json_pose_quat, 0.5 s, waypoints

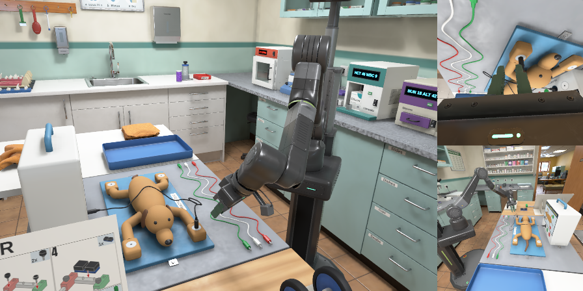R 642 -107 111, -11 -56 -82, 98 -21 0, 18. Base. Camera 1307 224 583, -83 -42 -35, -46 89 2
{"arm": {"position": [0.642, -0.107, 0.111], "rotation": [0.190, 0.742, 0.600, -0.231], "gripper": 0.018}, "base": [0.000, 0.000, 0.000]}

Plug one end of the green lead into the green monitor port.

{"arm": {"position": [0.626, -0.073, 0.091], "rotation": [0.015, 0.839, 0.543, -0.028]}}
